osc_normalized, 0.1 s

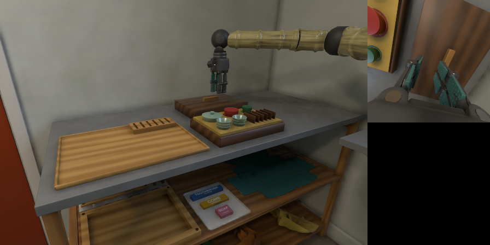R 646 -673 124, -1 1 -100, 79 -61 -1, 37. Camera 380 364 349, 38 -86 -36, -92 -40 -1

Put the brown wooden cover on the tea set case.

[0.080, -0.036, -0.022, -0.001, 0.008, -0.017, 0.33]
